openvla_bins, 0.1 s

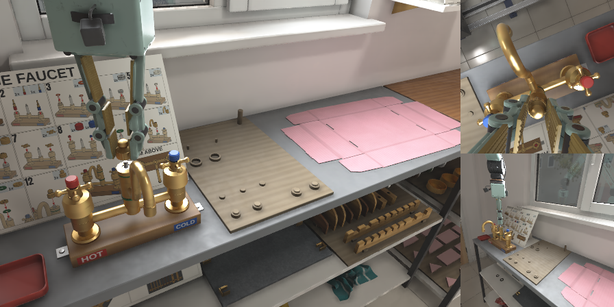R -181 -18 575, -5 83 56, -100 -5 -1, 26. Camera 1303, 5 -83 -56

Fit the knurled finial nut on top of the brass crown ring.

128 129 129 128 128 128 24
